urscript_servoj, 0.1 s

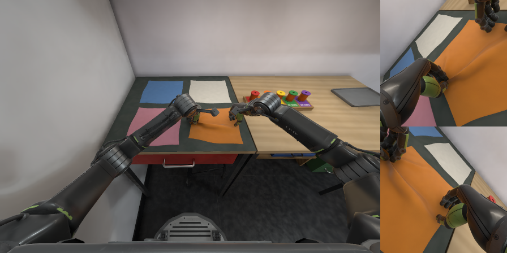R joints 53 48 -54 100 -132 66 -149, 559 -221 839, 3 1 -100, 97 24 3, 24, tips 15 27 124, 21 67 125, 4 67 125, -13 67 122, -28 69 109. L joints 52 7 -54 88 22 -84 41, 555 -27 835, 2 -1 -100, -97 24 -2, 0, tips 17 -46 121, 21 -60 126, 4 -57 124, -12 -52 122, -28 -55 110. Torso joints 357. Base. Head 0 49. Camera 101 -2 1323, 66 0 -75, 0 -100 0
servoj([0.9287, 0.8325, -0.9475, 1.7390, -2.2951, 1.1530, -2.6070]) # right
rq_move(191) # right
set_thumb([0.015, 0.027, 0.124]) # right
set_index([0.021, 0.067, 0.125]) # right
set_middle([0.004, 0.067, 0.125]) # right
set_ring([-0.013, 0.067, 0.122]) # right
set_little([-0.028, 0.069, 0.109]) # right
servoj([0.9117, 0.1297, -0.9360, 1.5316, 0.3797, -1.4651, 0.7171]) # left
rq_move(255) # left
set_thumb([0.017, -0.046, 0.121]) # left
set_index([0.021, -0.060, 0.126]) # left
set_middle([0.004, -0.057, 0.124]) # left
set_ring([-0.012, -0.052, 0.122]) # left
set_little([-0.028, -0.055, 0.110]) # left
set_torso([0.357])
set_base([0.000, 0.000, 0.0000])
set_head([-0.0010, 0.8498])

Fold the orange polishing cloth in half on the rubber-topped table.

servoj([0.9290, 0.8321, -0.9476, 1.7381, -2.2949, 1.1529, -2.6075]) # right
rq_move(179) # right
set_thumb([0.015, 0.024, 0.124]) # right
set_index([0.021, 0.069, 0.125]) # right
set_middle([0.004, 0.070, 0.125]) # right
set_ring([-0.013, 0.070, 0.122]) # right
set_little([-0.028, 0.072, 0.109]) # right
servoj([0.9089, 0.1292, -0.9379, 1.5280, 0.3801, -1.4626, 0.7171]) # left
set_thumb([0.019, -0.068, 0.109]) # left
set_index([0.020, -0.040, 0.117]) # left
set_middle([0.005, -0.050, 0.121]) # left
set_base([0.000, 0.000, -0.0001])
